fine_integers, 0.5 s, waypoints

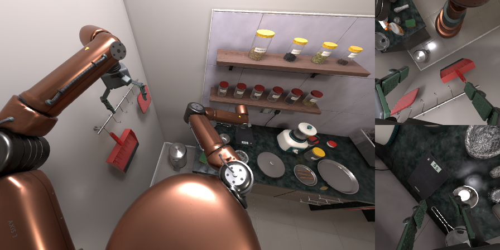R 315 -759 217, 1 -33 -94, -26 91 -32, 62. L 558 -71 660, 0 0 -100, 0 100 0, 138. Camera 45 -44 1076, 50 -35 -79, -57 -82 0
31452,-75926,21741,3985,-30340,5213,6203,55812,-7069,66019,9,-31409,3,13800

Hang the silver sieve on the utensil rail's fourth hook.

39719,-78065,12741,7424,-27691,7640,6203,55796,-6998,66085,12,-31405,1,13799
